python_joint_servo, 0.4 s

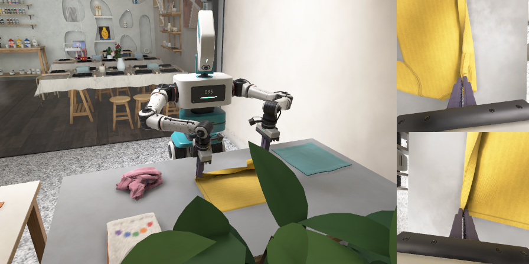R joints 81 27 -80 72 91 -103 -45, 495 -169 827, -25 0 -97, 97 1 -25, 4. L joints 85 27 -78 78 87 -102 -39, 522 151 876, -7 0 -100, -100 -2 7, 4. Torso joints 285. Base. Camera 1497 -502 1478, -88 29 -38, 31 95 0
right.servo_j([1.409, 0.473, -1.402, 1.261, 1.589, -1.797, -0.783])
right.gripper.move(0.004)
left.servo_j([1.485, 0.476, -1.353, 1.366, 1.513, -1.773, -0.672])
left.gripper.move(0.004)
torso.move(0.285)
base.move(0.000, 0.000, 0.000)

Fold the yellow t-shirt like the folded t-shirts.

right.servo_j([1.409, 0.386, -1.415, 1.068, 1.595, -1.827, -0.883])
right.gripper.move(0.002)
left.servo_j([1.473, 0.354, -1.390, 1.067, 1.469, -1.711, -0.849])
left.gripper.move(0.003)
torso.move(0.284)
